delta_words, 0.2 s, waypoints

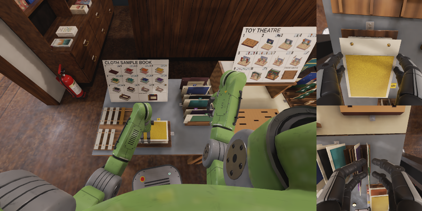R 307 671 344, 0 100 -6, 1 -6 -100, 12, tips 18 -14 147, 18 14 146, -18 14 147, -18 -14 147. L -73 773 272, 0 100 1, -1 -1 100, 124, tips 18 71 147, 18 -69 147, -18 -69 147, -18 71 147. Base. Head -10 60. Camera 1644, 0 87 50, 100 0 0

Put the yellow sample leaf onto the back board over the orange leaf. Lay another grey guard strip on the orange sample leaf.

R right 0 tipaway 0 open 1t500500500i500499500m500500500r500500500 L down 8 close 15t500481504i500534504m500535504r500460504 B500500500
